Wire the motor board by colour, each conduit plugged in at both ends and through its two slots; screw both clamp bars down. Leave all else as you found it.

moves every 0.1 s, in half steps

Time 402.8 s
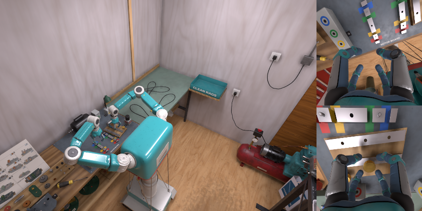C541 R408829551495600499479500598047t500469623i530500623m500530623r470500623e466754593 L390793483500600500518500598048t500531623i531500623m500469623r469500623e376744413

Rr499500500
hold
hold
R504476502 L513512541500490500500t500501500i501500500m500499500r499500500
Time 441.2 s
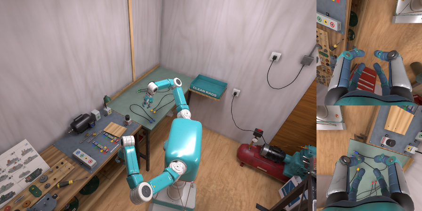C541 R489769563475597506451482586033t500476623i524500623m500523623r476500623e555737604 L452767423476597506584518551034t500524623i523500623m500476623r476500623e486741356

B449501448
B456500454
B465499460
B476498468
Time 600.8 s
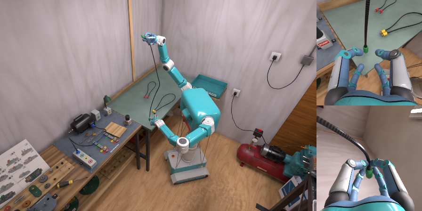C541 R480631599444468424479416551014t500489621i509500622m500517624r482500623e533715655 L499811561471553580554440559042t500527623i527500623m500472623r472500623e556775459

hold
hold
hold
hold
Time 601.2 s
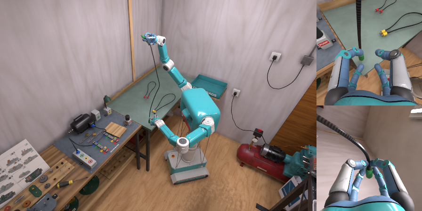C541 R480631599444468424479416551014t500489621i509500622m500517624r482500623e533715655 L499811561471553580554440559042t500527623i527500623m500472623r472500623e556775459

hold
R501510502503500497500
R499524506505500495500
R498528510507500496500
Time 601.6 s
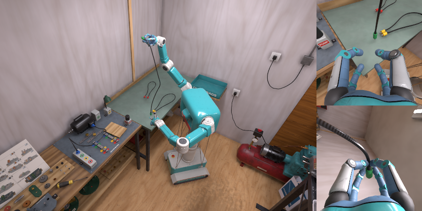C541 R480635600443471423477415548014t500489621i509500622m500517624r482500623e532716657 L499811561471553580554440559042t500527623i527500623m500472623r472500623e556775459

R498528510508500494500
R499524514507500496500
R495522519505500497500
R491518529
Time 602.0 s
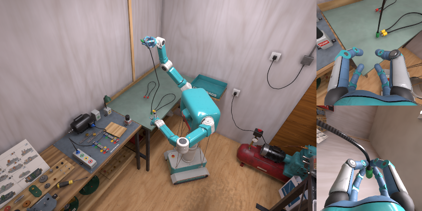C541 R478641604442476422475414545014t500489621i509500622m500517624r482500623e530720662 L499811561471553580554440559042t500527623i527500623m500472623r472500623e556775459

R490516535502500499500
R489516538
R488514540
R488512542
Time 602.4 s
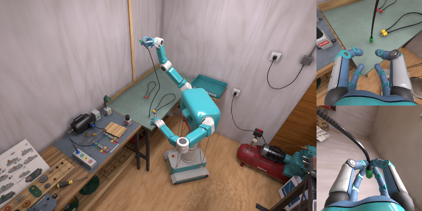C541 R476645611442477422475414544014t500489621i509500622m500517624r482500623e529724667 L499811561471553580554440559042t500527623i527500623m500472623r472500623e556775459

R489512538
R494506523
R500500508
hold
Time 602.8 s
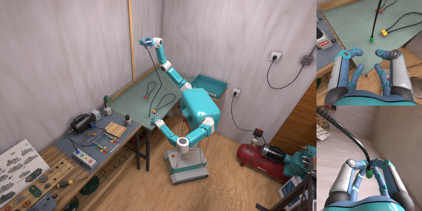C541 R474647616442477422475414544014t500489621i509500622m500517624r482500623e528726670 L499811561471553580554440559042t500527623i527500623m500472623r472500623e556775459

hold
hold
hold
R502498500
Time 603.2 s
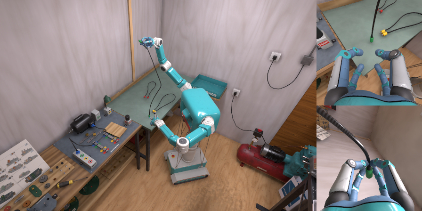C541 R474647616442477422475414544014t500489621i509500622m500517624r482500623e528726670 L499811561471553580554440559042t500527623i527500623m500472623r472500623e556775459

hold
hold
R504496501
hold
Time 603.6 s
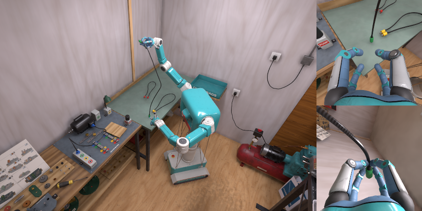C541 R474647616442477422475414544014t500489621i509500622m500517624r482500623e528726670 L499811561471553580554440559042t500527623i527500623m500472623r472500623e556775459

hold
hold
hold
hold
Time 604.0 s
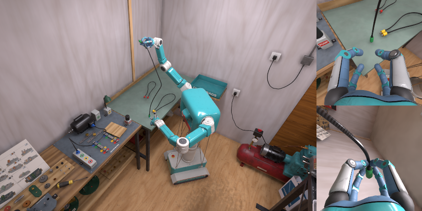C541 R474647616442477422475414544014t500489621i509500622m500517624r482500623e528726670 L499811561471553580554440559042t500527623i527500623m500472623r472500623e556775459

hold
hold
hold
hold
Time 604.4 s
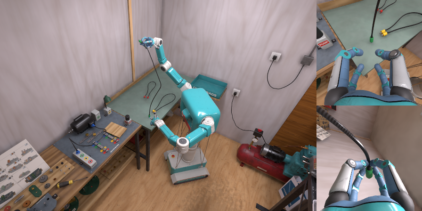C541 R474647616442477422475414544014t500489621i509500622m500517624r482500623e528726670 L499811561471553580554440559042t500527623i527500623m500472623r472500623e556775459

L490514533512506503500
L478532565523512507500
L474540574527514508500
L475536570525514508500
